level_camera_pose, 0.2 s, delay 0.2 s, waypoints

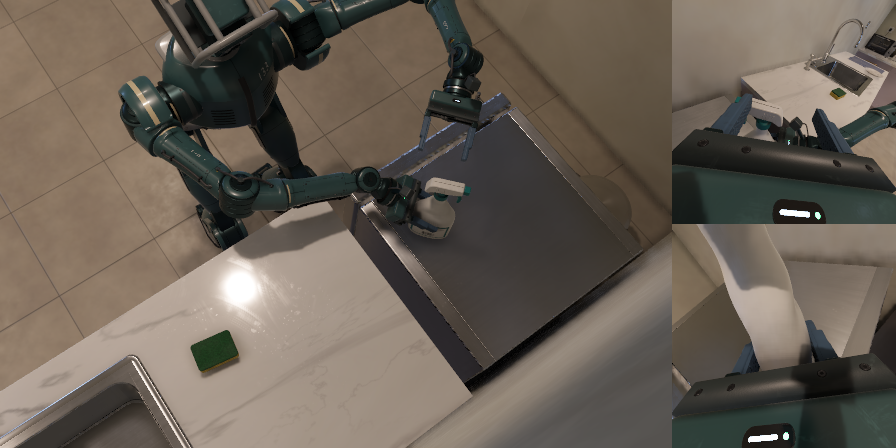R 310 1556 612, 87 42 -26, -29 0 -96, 56. L 289 1322 675, -24 27 -93, -97 -2 24, 85. Camera 2502, 4 93 35, 100 -4 0
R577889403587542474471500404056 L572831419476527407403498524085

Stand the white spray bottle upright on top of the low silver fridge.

R577890403587542473470501405048 L572830419475527407403497525085
